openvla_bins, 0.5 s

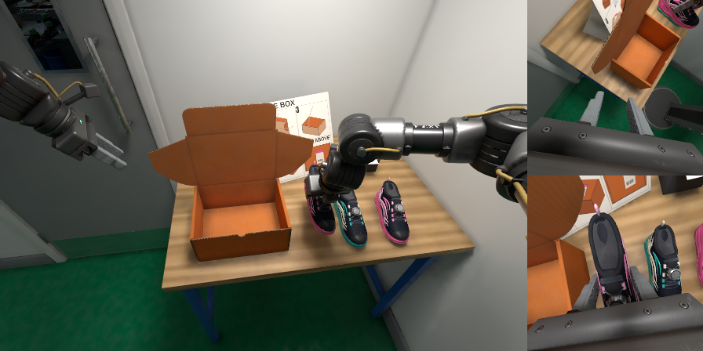R 161 54 732, -4 31 95, 100 -6 7, 52. L -338 -40 582, 41 47 78, 50 60 -62, 40. Base. Camera 695, 0 -72 -70

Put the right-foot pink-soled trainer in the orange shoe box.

95 114 104 127 78 78 101 128 128 128 128 128 128 93 128 128 128
